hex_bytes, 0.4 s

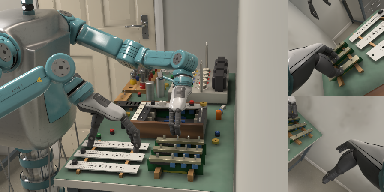R -101 438 828, 0 100 0, 97 0 -22, 96, tips 15 -12 123, 21 106 124, 4 106 125. L 76 547 1120, 0 100 0, 21 0 98, 31, tips 15 -24 124, 24 -70 125, 7 -70 125. Base. Camera 643, -2 36 93, 100 6 0

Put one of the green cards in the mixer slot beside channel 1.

8008008008008008000008008008008008008008008008007FE7F483480480780BAA3800800800800800800800800800800800800
